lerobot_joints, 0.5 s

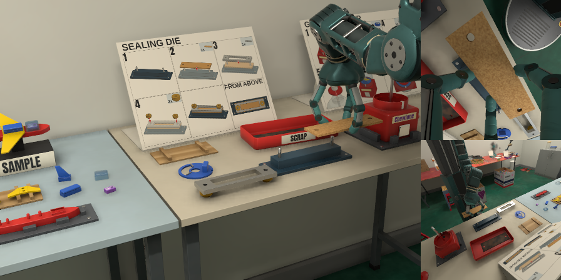R joints 31 6 93 -33 -79 -124, 364 -241 111, -3 1 -100, -4 100 1, 61, tips 0 -36 151, 42 24 153, -28 16 150. Torso joints 835. Base. Camera -125 799 517, 60 -71 -37, -77 -64 -4
{"j1.pos": 31.0, "j2.pos": 6.4, "j3.pos": 93.2, "j4.pos": -33.5, "j5.pos": -78.8, "j6.pos": -123.7, "grip.pos": 41, "thumb_x.pos": 0.0, "thumb_y.pos": -35.9, "thumb_z.pos": 150.7, "index_x.pos": 41.9, "index_y.pos": 24.2, "index_z.pos": 152.6, "middle_x.pos": -28.0, "middle_y.pos": 16.2, "middle_z.pos": 150.0, "t1.pos": 834.7, "forward.pos": 0.0, "left.pos": 0.0, "turn_left.pos": 0.0}

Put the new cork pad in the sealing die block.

{"j1.pos": 23.9, "j2.pos": 15.6, "j3.pos": 74.9, "j4.pos": -36.6, "j5.pos": -75.4, "j6.pos": -112.5, "grip.pos": 31, "thumb_x.pos": 0.0, "thumb_y.pos": -30.2, "thumb_z.pos": 149.6, "index_x.pos": 19.8, "index_y.pos": 11.1, "index_z.pos": 147.6, "middle_x.pos": -20.3, "middle_y.pos": 12.3, "middle_z.pos": 148.3, "t1.pos": 834.7, "forward.pos": 0.0, "left.pos": 0.0, "turn_left.pos": 0.0}
